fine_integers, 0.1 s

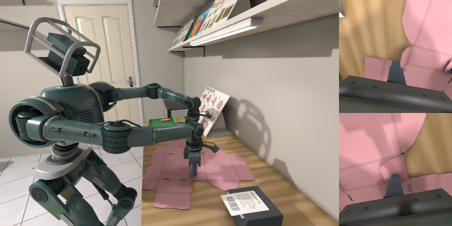R 592 -67 20, 0 4 -100, 2 -100 -4, 0. L 587 152 67, 0 0 -100, 4 -100 0, 0. Base. Camera 591 -708 500, -14 94 -30, 99 14 -5
59183,-6692,1994,-30971,-234,-64,0,58686,15244,6707,-31376,-603,-1,0,0,0,0

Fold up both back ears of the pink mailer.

59084,-6384,1461,-30880,-307,65,14,58793,11438,6051,-32761,-496,11,10,-5,-7,-1
